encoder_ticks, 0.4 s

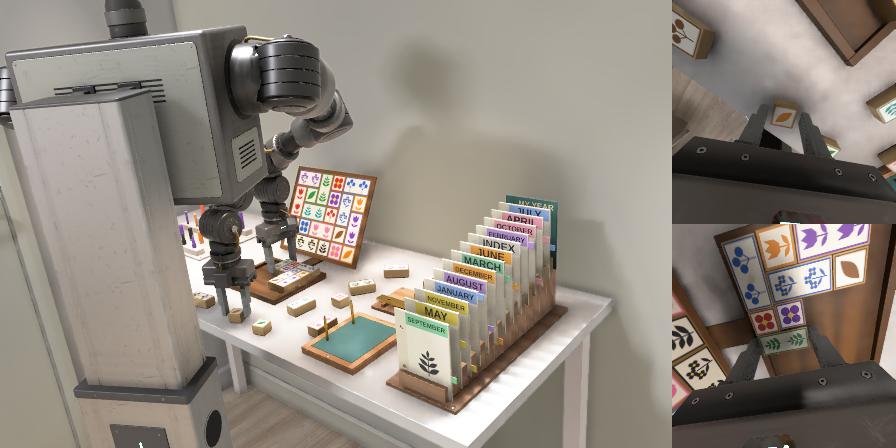R joints 72 -2 -113 65 -62 -7 99, 505 -30 832, 0 0 -100, -87 50 0, 66. L joints 64 -10 -122 105 -70 -32 25, 249 -1 828, 0 0 -100, -3 -100 0, 44. Torso joints 874. Base. Camera -890 -581 1452, 91 25 -33, 23 -97 -11
2864,2026,757,2787,1343,1964,3174,66,2779,1937,662,3243,1247,1689,2333,44,874,0,0,2048

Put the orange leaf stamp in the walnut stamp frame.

2865,2026,757,2787,1343,1963,3175,66,2778,1938,662,3242,1249,1689,2330,22,874,0,0,2048
